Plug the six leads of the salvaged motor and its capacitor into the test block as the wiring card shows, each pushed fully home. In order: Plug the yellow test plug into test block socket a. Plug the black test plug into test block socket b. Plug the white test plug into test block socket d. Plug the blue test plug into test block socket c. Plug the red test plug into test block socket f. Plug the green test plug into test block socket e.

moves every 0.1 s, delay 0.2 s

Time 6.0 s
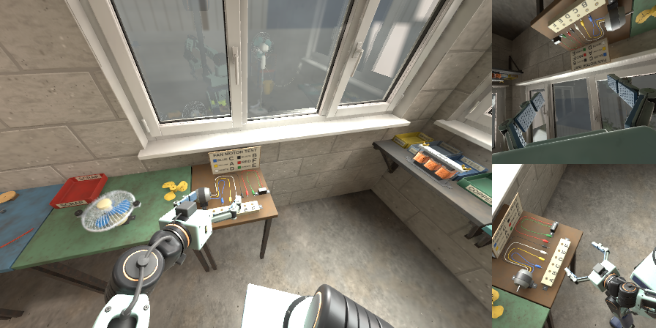C544 R476606323526546585404515521138e485559182

hold
R500497500
R500490500e500491500
R500482500e500482500
R500478500e500477500
R500477500e501477500
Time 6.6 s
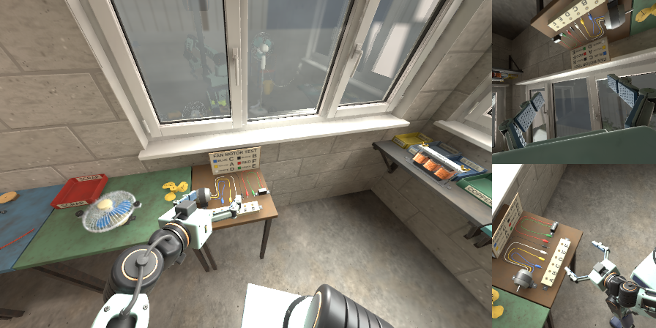C544 R476605323526546585404515521138e485560182

R500478500e500479500
R500484500e498483500
Re498491500
hold
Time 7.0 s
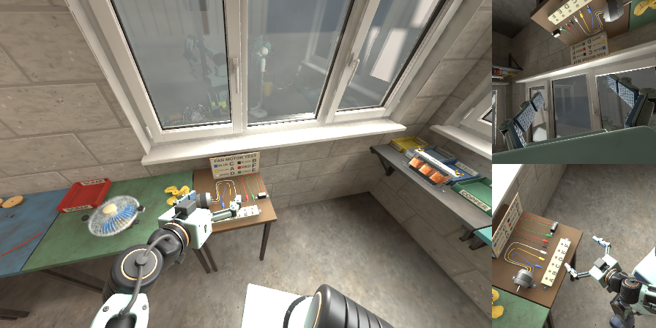C544 R476605323526546585404515521138e486559182

hold
hold
hold
hold
B501504500
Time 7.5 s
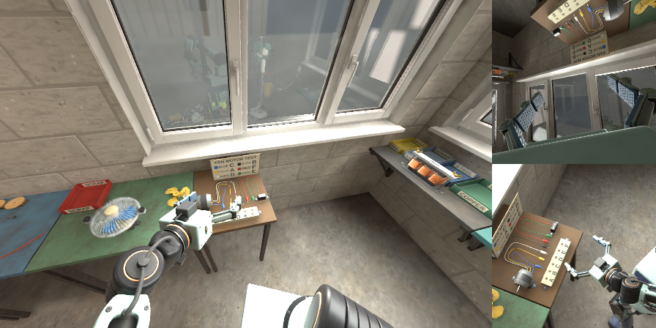C544 R476606323526546585404515521138e485559182

B504511500
B507519500
B508525500
B509530500
B510531500
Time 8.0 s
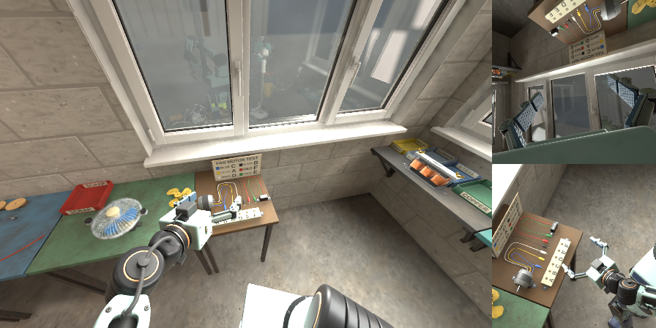C544 R476606323526546585403515521138e485559182

B510531500
B509528500
B508523500
B506516500
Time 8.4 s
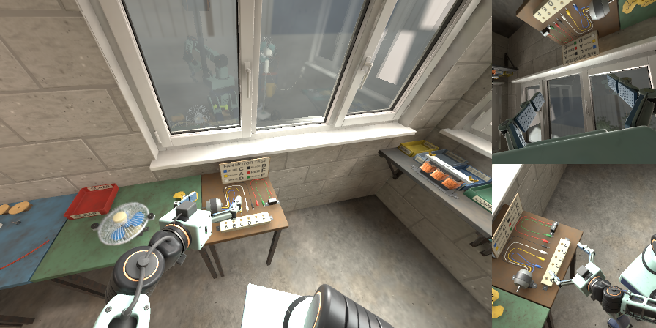C544 R476606323526546585404515521138e485559182

B503509500
hold
hold
hold
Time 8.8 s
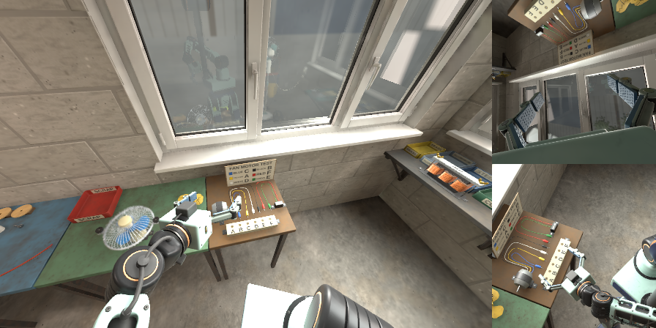C544 R476606323526546585404516522138e485559182

hold
hold
hold
Re502491503
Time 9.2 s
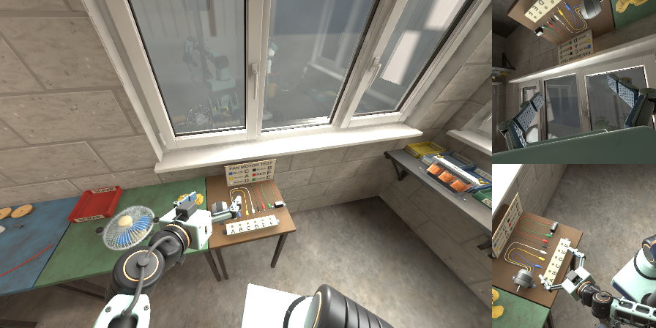C544 R476606323526546585404515521138e485559182

Re505482506
Re506479507
R500499499e508479506
R497486495501501503500e514479504
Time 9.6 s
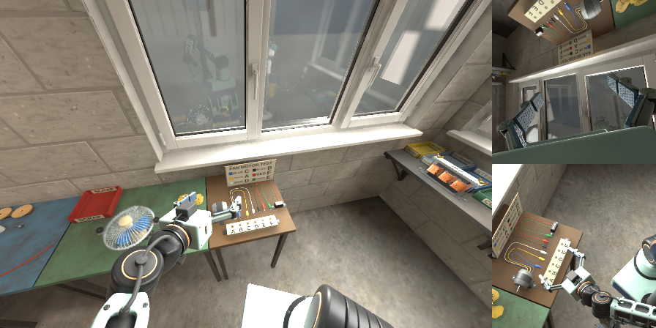C544 R476606323526546585404515521138e486555184

R494470490502503507500
R492456485502504510500
R490450483502505511500
R490448483503506511500e519495492
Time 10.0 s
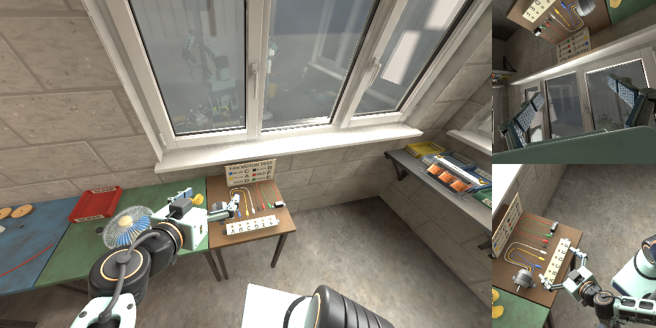C544 R474597320525547585403508524138e492546185

R490447483503506511500e515499492
R490446482503505511500e512499494
R490446483503505511500
R490446484503505511500
